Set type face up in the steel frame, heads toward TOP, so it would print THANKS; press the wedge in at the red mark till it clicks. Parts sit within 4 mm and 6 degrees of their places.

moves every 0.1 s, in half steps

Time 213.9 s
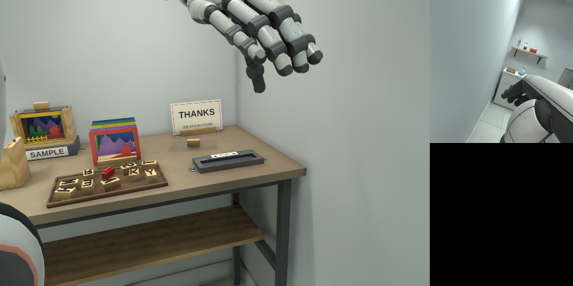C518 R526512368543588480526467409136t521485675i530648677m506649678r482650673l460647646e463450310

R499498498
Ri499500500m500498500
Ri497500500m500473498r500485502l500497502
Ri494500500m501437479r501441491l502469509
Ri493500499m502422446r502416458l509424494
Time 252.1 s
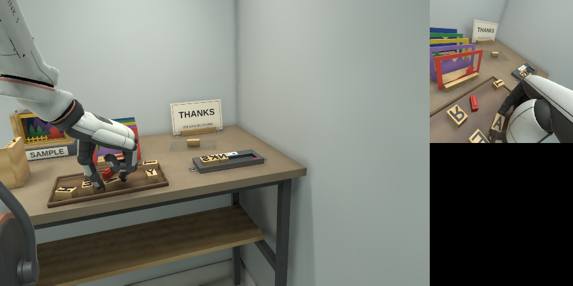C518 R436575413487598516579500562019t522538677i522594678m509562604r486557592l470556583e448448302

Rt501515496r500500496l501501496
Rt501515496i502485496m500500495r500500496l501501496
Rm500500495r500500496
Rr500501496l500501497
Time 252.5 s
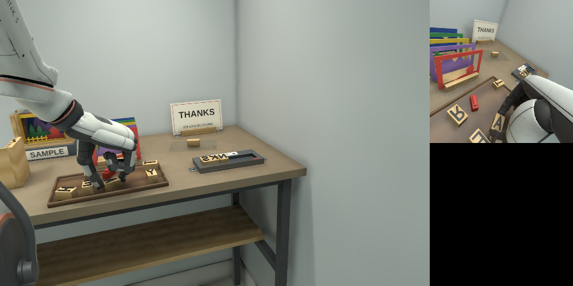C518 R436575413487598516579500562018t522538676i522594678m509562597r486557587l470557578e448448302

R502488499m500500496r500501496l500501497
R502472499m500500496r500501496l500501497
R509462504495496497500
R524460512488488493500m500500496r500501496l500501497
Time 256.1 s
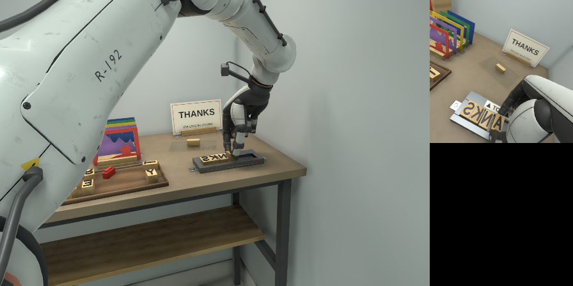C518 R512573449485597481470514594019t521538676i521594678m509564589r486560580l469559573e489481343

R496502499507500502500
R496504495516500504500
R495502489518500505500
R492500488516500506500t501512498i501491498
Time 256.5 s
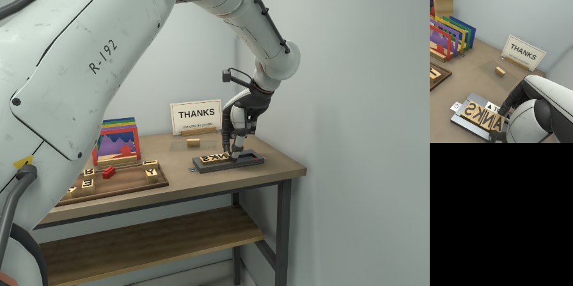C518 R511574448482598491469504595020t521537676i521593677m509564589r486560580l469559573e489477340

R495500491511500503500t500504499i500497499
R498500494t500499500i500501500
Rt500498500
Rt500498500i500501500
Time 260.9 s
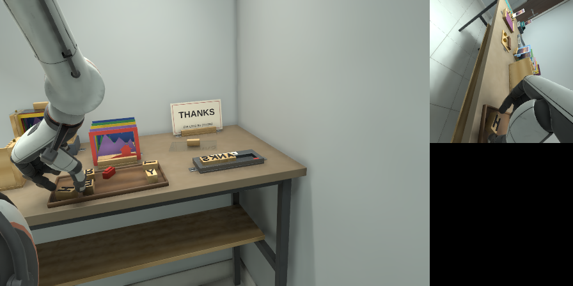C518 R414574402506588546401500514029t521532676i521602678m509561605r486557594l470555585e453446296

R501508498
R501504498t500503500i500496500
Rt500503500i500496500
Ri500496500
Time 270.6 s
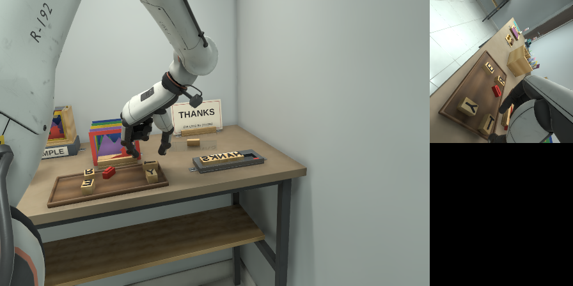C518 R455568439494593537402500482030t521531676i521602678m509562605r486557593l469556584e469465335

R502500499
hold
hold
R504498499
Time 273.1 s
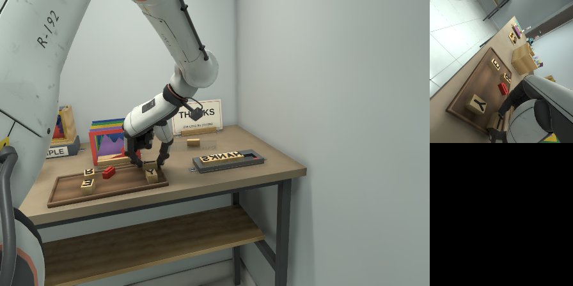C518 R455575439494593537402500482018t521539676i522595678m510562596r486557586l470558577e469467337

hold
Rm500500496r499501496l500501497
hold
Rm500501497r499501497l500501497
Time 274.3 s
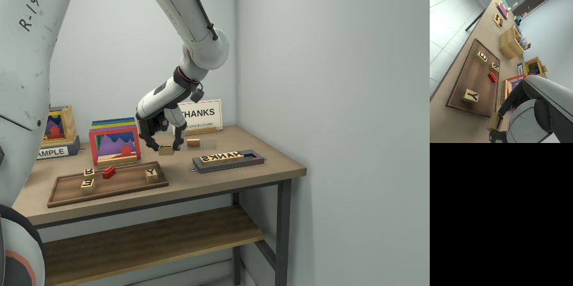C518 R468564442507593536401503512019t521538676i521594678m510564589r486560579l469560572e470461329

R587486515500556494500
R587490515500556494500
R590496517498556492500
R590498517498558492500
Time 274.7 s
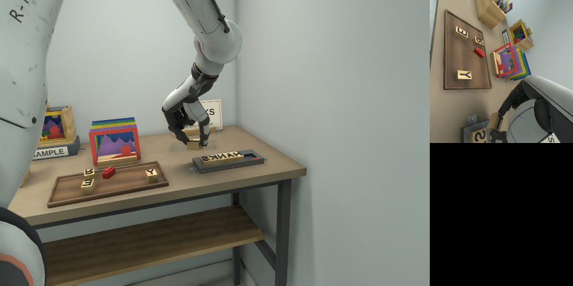C518 R488563445524593527415507552019t521538676i521594678m510564589r486560579l469560572e472459325

R590500519498558492500
R588502519498556492500
R586504520498554492500
R580506518498550494500
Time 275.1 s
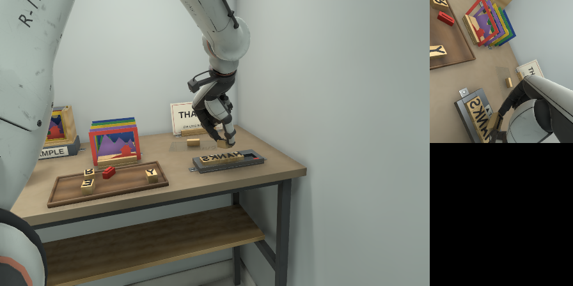C518 R508563449535593511444511582019t521538676i521594678m510564589r486560579l469560572e474461327

R568506514498542494500
R555506512498534494500
R539510508499524496500
R521516502499514496500
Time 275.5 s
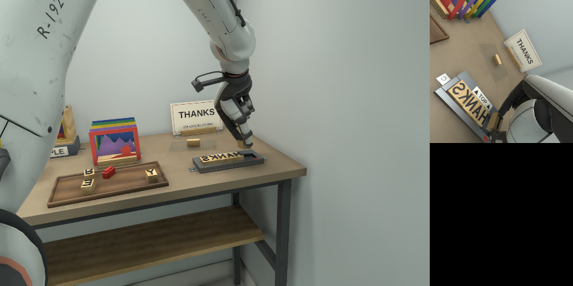C518 R521565451538593500468513594019t521538676i521594678m510564589r486560579l469560572e476464332

R510514499
R502506499
hold
hold
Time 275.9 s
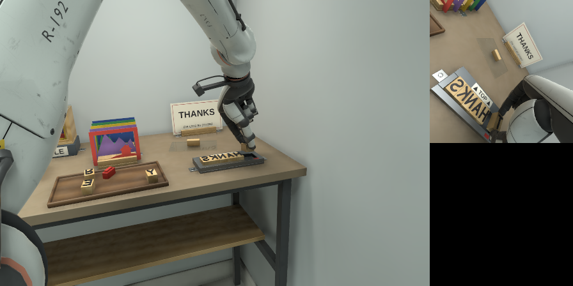C518 R522567451539592499470514595019t521538676i521594678m510564589r486560579l469560572e476465332

R498510499
R496518499
R496522499
R498514501
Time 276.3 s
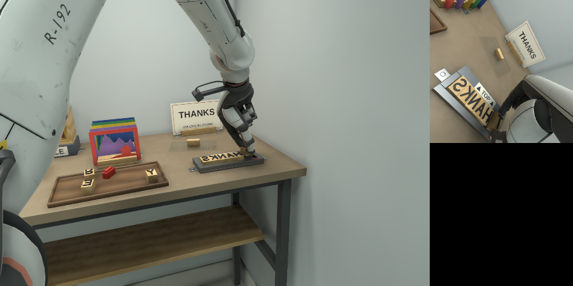C518 R522571451539592499470514594019t521538676i521594678m510564589r486560579l469560572e477466334

R499508502
R497504503502500501500
R494504502509500502500
R496504495516500504500
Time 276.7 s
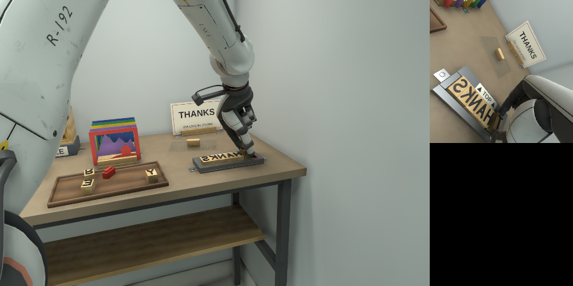C518 R521572452539592501470511595020t521537677i521593678m510564589r486560579l469560572e477466334

R495502491518498505500
R497502488516500506500t501512498i502491498r500501500
R497502490509500504500t500504499i500497499
R499500496504500501500t500499500i499500500r500499500
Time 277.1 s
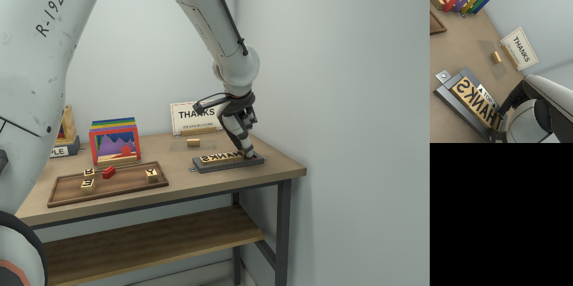C518 R521573451536593511470500595020t521537677i522594678m510564589r486560579l469560572e477463330

R499500498t500498500i500501500r500499500
Rt500498500i500501500
Rt500497500i500502500
R499498498t500496500i500503500
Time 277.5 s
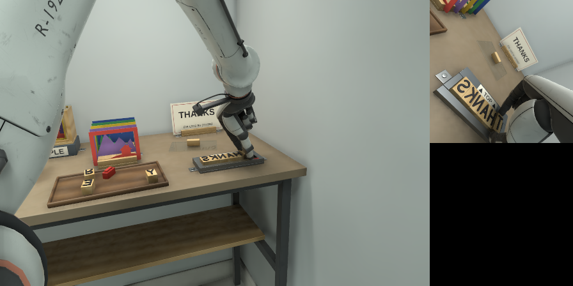C518 R521573451536593512470500595024t520535677i521595678m510564589r486560580l469560572e477463330

Ri500504500
hold
Ri500502500
hold
R499496498t500498500i500502500m500499503r500499502l500499502
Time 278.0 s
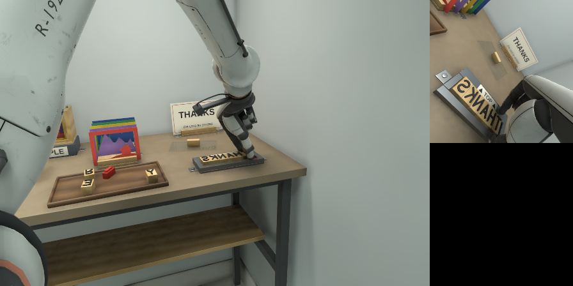C518 R521573451536593511470500595028t520532677i521599678m510564589r486560580l469560572e477463330

R499482498t501499500m500499508r500499505l500498505
R495468497i500502500m499499508l501496506
R471460491499504504500m499500509r500499509l501498507
R442462485498510507500m499500508l500500505
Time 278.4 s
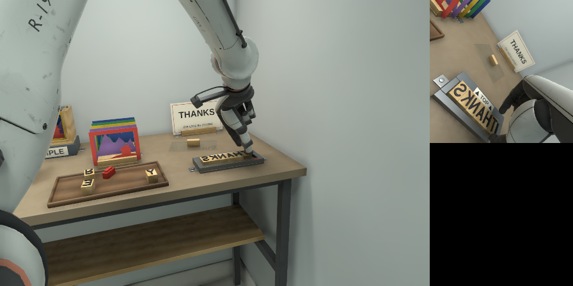C518 R518568450534593511471499596030t521531677i521602678m509562598r486558586l469556578e475461327

R419464483496514509500m500500503r499500505l500500504
R407466480496514509500m500500503r499500503
R405472479497516511500m500500503r500500503l501500502
R402478477497516511500l501500502
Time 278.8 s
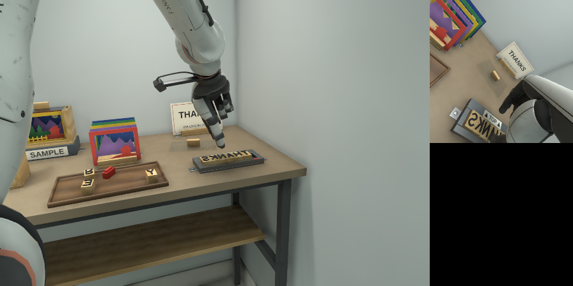C518 R499561446528596506482499598030t521531677i521602678m509562603r486558592l469556582e467455320

R402484477497516511500
R402488477497516513500m500500501
R400492478497516513500l500499501
R400496478497514513500
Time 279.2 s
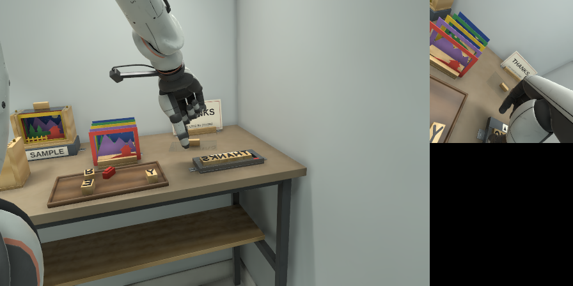C518 R477559441520598502494499600030t521531677i521602678m509561605r486558593l470556584e460452314

R400500478499514513500
R402502477499516513500
R400508476499516513500l501500500
R402512477499516513500
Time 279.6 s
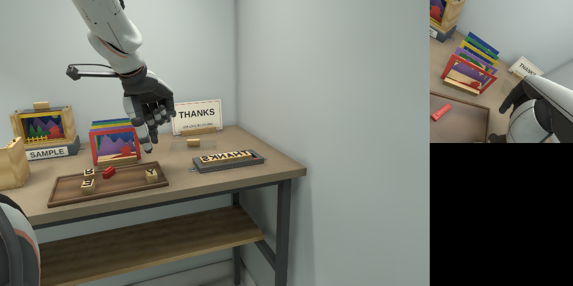C518 R454560436512599500505499600030t521531677i521602678m509561605r486558593l469555585e454450310

R402516477499516513500
R404518477501514512500
R416520480501512512500
R435520483501510510500
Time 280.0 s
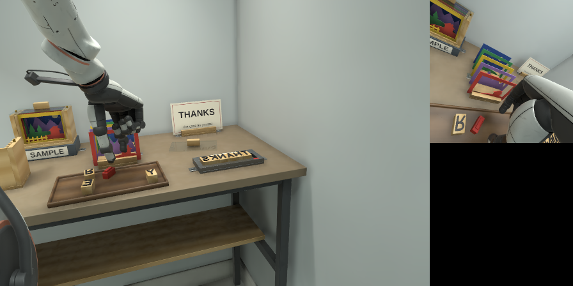C518 R433564432503600500515499599030t521531677i521602678m509561605r486558593l470555584e450450309

R459522488500508506500
R482520495
R495512497
R501502498501500502500
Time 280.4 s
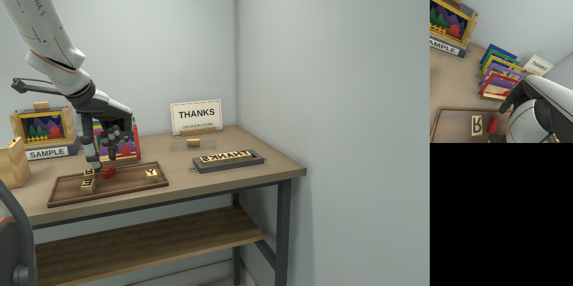C518 R427568430501600500519500598030t521531677i521602678m509561605r486558593l470555585e448451311

hold
R501498498
R502500499
R505512503
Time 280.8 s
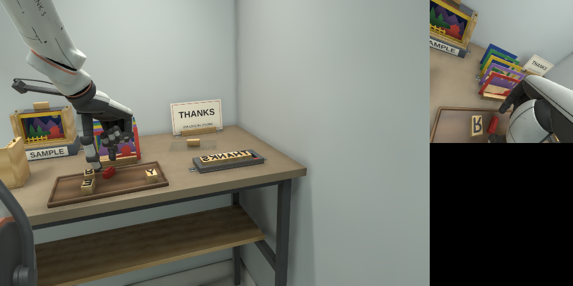C518 R427569430500600500519500598030t521531677i521602678m509561605r486558593l470555584e448451311

R506524507500502500500
R504526505
R502520501t500503500i500498500
R502514499t500505500i500496500
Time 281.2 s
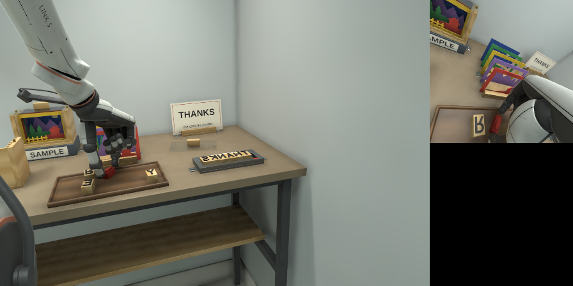C518 R428574431500600499520500598028t521532677i521602678m509561605r486558593l470555585e447452315

R501508498t500505500
R501502498t500504500i500496500
Rt500504500i500496500
Rt500504500i500496500
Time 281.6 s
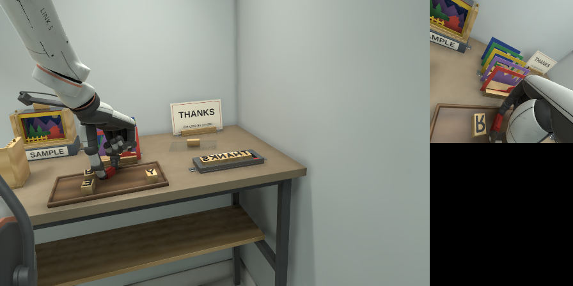C518 R428575431500600500520500598021t521537677i522598678m509561605r486558593l470555584e447452315

Rt500504500i500496500
Rt500500499i500499500
Rt500505499i500494499m500500499r500500499l500500499
Rt500511497i501489497m500500495r500500496l501500496
Rt501514497i502485496
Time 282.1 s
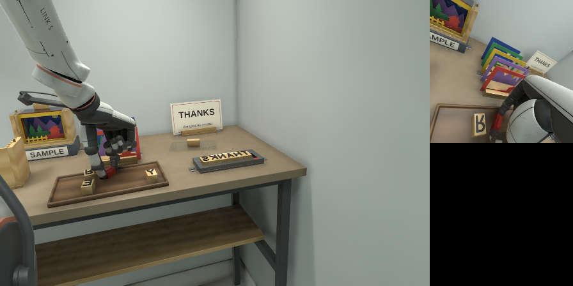C518 R428575431500600500520500598018t521539676i522596678m509561603r486558592l470555583e447452315

R501494498m500500495r500500496l501501496
R501482498t502514497m500500496r499500496l501501496
R506466500m500500496r499500496
R531460506500496500500m500500496r500501496l500501497
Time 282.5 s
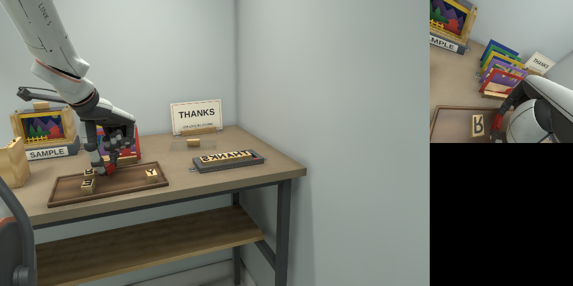C518 R428572432500600500520500598018t522539676i522595678m509562597r486557587l470556578e447452314

R561462510497492503500m500500496r500501496l500501497
R583468516497488503500m500500496r500501496l500501497
R592476518497486503500m500500496r500501496l500501497
R596484517496486501500
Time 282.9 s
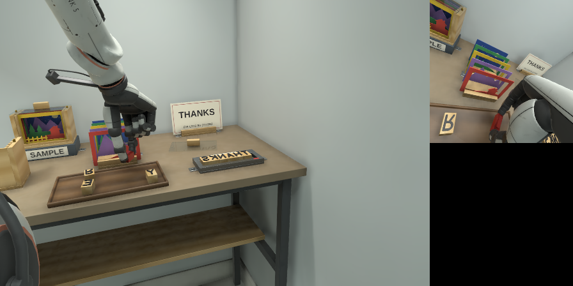C518 R444565435499600498512503599018t522539676i522595678m509562592r486558582l470558574e453451312

R603484519496486501500m500501497r499502498l500501498
R601488520496486501500
R607490520496486501500
R607496520498486501500m500502499r500502499l500501499
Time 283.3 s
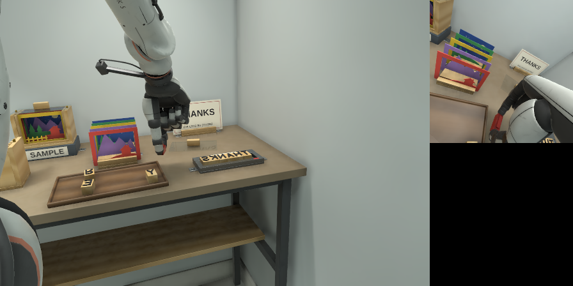C518 R464563439499600494503506600018t522539676i522595678m509563589r486560580l469559573e460453317

R605496521498484501500
R608498522498484501500
R605500521498486499500
R609500520498486499500
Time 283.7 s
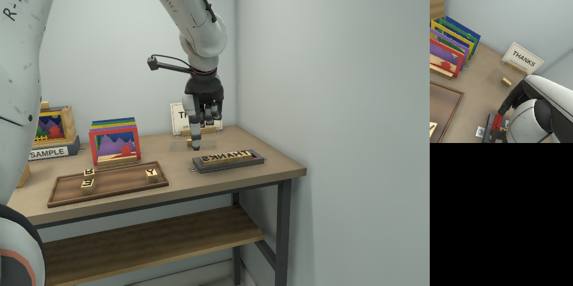C518 R490563445499600491490509599019t522539676i522595678m509564589r486561580l469560572e470459326

R607502520496484499500
R605504521496484499500
R605506521498486499500
R597506519498488501500
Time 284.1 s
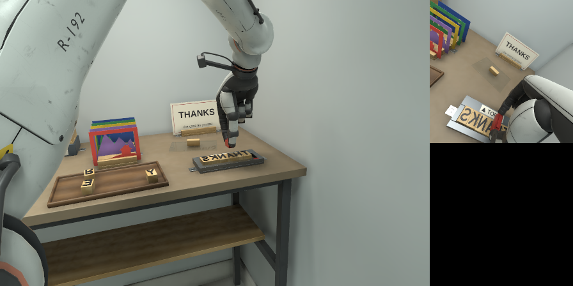C518 R513564450501599488479512597019t522539676i522595678m509564589r486561579l469560572e482470336

R588508517498488501500
R559512513499492498500
R530516504499496498500
R510512499
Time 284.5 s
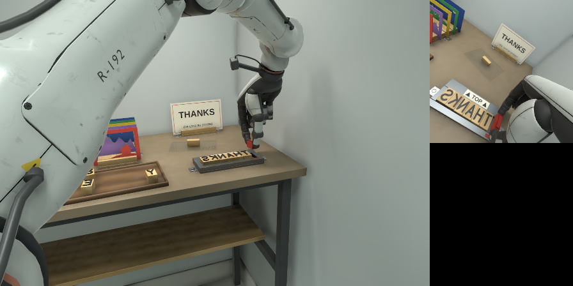C518 R527567452501599486472514595019t522539676i522595678m509564589r486561579l469560572e491481342

R502504499
hold
hold
hold
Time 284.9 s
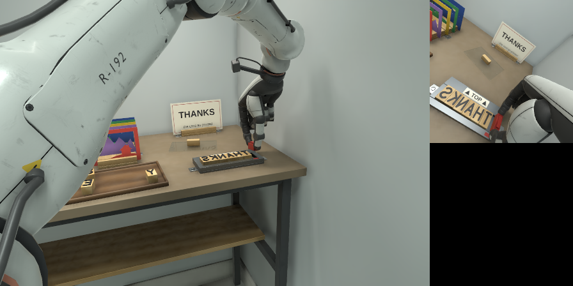C518 R528568452502599486472514595019t522539676i522595678m509564589r486561579l469560572e491482343

hold
hold
R498498499
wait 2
R498508499
R496516499499500498500
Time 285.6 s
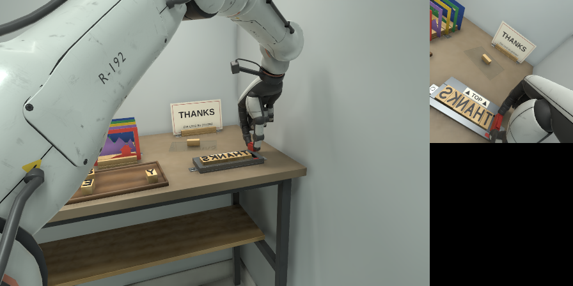C518 R527569453502599486473514595019t522539676i522595678m509564589r486561579l469560572e491482343

R496516499
R498508499501500498500
R497506497
R495506497
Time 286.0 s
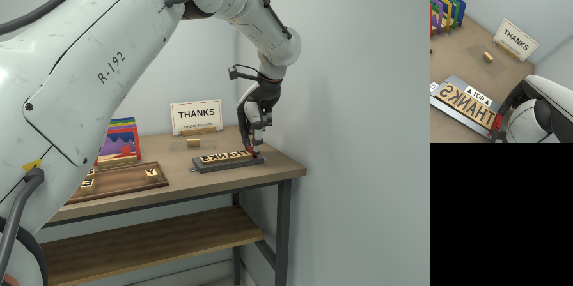C518 R527572453503599486473514595019t522539676i522595678m509564589r486561579l469560572e490481343

R496506501
R497502503502500501500
R498502501509500504500
R500504494516500506500t501511497i501490498
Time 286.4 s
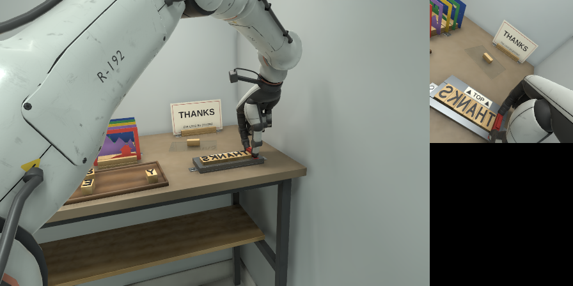C518 R526573453501600491472509596019t522539676i522594677m509564589r486561579l469560572e491481342

R501504489518500505500t500504499i500497499
R501502489516500504500t499500500i500501500
Rt500499500i500502500
Rt500498500i500502500
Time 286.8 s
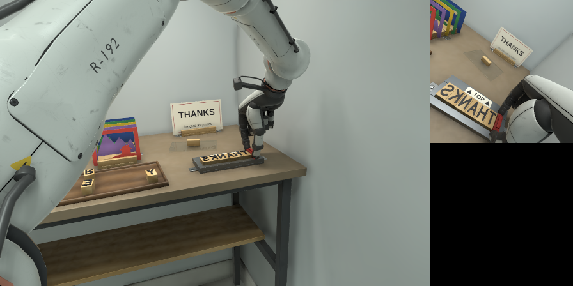C518 R527574452499600499472500596022t522537677i522597677m509564589r486561579l469560572e491477338

R499496498t500498500i500502500
R499496498t500498500i500503500
Rt500497500m500499502r500499501l500499501
Ri500501500m500499508r500497504l501498505
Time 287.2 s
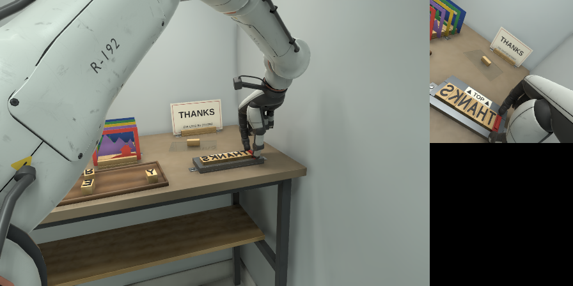C518 R527573452499600499472501596026t521534676i522599677m509564590r486561580l468559572e491477338

Rm500497510r500495507l501498504
Rt500499500m500498511r500498509l501498508
R499496498i500501500m500500508r500499506l500499505
R499484498m500500503r500499504l500500505
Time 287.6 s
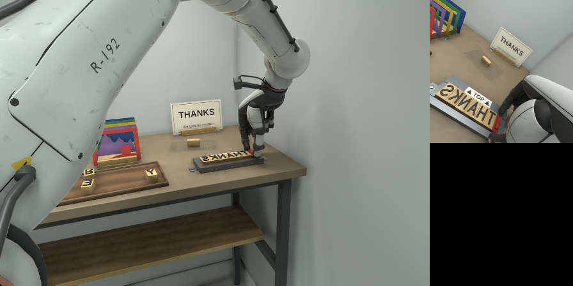C518 R527573452499600499472501596026t521533676i522600677m509562602r486557589l469557580e491477338

R500472494m500500503r500500503l501500502
R504472478m500500503r500500503l501500502
R510484462r500500503l501500502
R510498462r500500502l500499502
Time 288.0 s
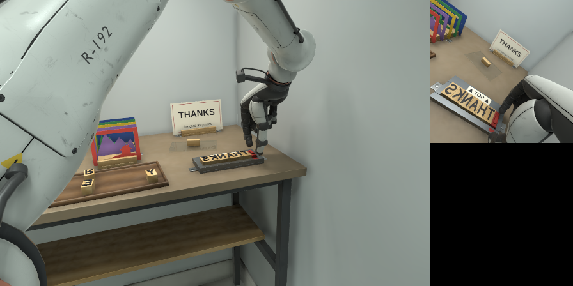C518 R528569447499600499472500596027t521533676i522601677m509562605r486557593l470557583e491473335

R507510471
R504520484500500500500
R500522494l501499501
R499528496i499500501l501500501
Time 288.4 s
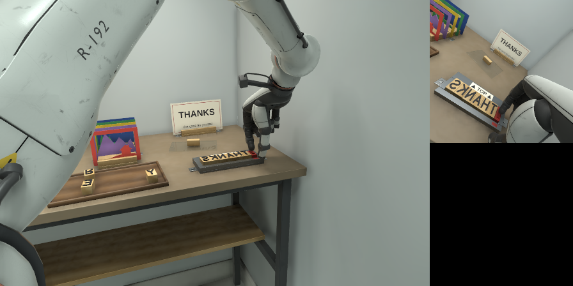C518 R529571445499600501472499596026t521533676i522600677m509562605r486557593l469556584e491472333

R499538496
R500548494
R500556492i499503502
R500560492i499505502
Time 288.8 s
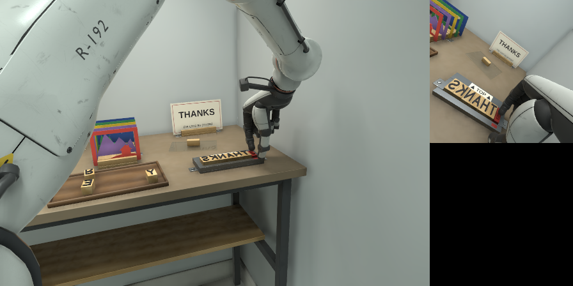C518 R529571446498600505472495596024t521533676i522596677m509562605r486557594l470556585e491472333

R500564492
Ri498508503
R499560488i498509503
R499544488i498511503
